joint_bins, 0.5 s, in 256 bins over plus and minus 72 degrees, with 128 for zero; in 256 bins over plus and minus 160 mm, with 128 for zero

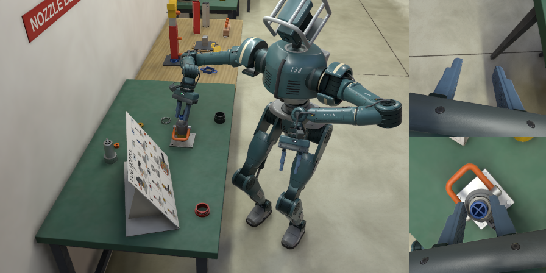R joints 53 68 -43 121 -110 90 40, 450 -305 141, 37 4 -93, 9 -100 0, 34. L joints 110 57 -117 134 51 -81 -79, 448 252 137, 60 22 -77, 33 -94 -1, 44. Torso joints 341. Base. Camera 1491 746 1114, -61 -53 -59, -65 76 -1

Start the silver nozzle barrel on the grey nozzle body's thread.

132 128 130 127 131 132 128 81 128 128 128 128 128 128 128 102 128 128 128 128
